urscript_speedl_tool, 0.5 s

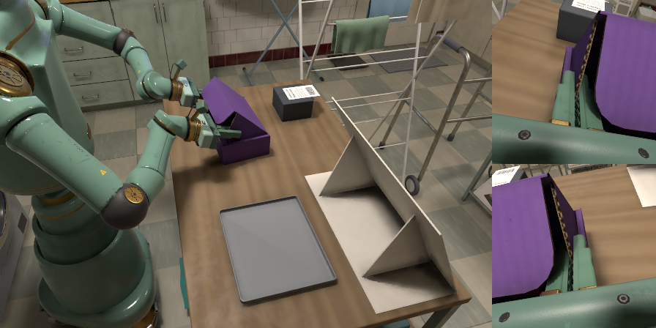R -31 621 807, 88 35 33, 36 -1 -93, 2. L -103 620 1006, 89 34 30, 32 2 -95, 2. Base. Camera 726, 0 68 74, 100 0 0

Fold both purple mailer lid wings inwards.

speedl(in_tool([0.000, -0.001, 0.000, 0.00, 0.02, 0.00]), a=5) # right
rq_move(204) # right
speedl(in_tool([-0.002, 0.001, 0.000, -0.01, 0.01, 0.00]), a=5) # left
rq_move(253) # left
set_base([0.000, 0.000, 0.000])
